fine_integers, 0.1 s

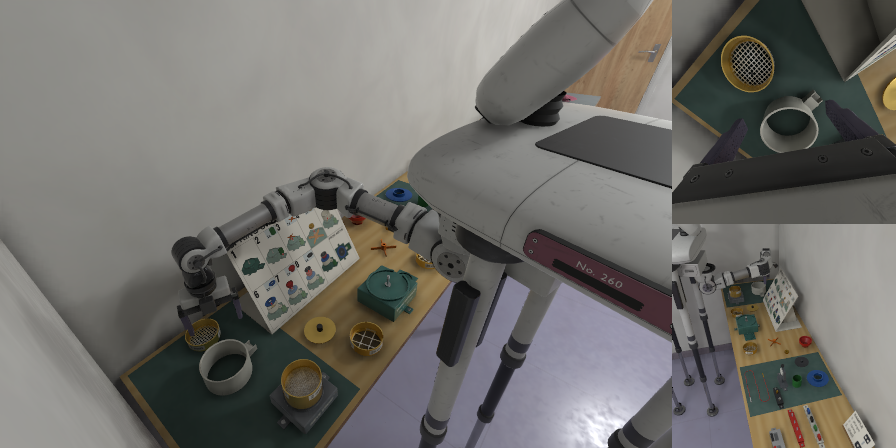R 585 478 124, -1 0 -100, -17 -99 0, 110. Base. Camera -68 524 814, 68 -45 -57, -57 -82 -4
58522,47832,12408,-31294,2701,186,11000,0,0,0

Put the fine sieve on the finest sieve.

62983,49921,11129,-31326,987,97,11000,-9,-17,0
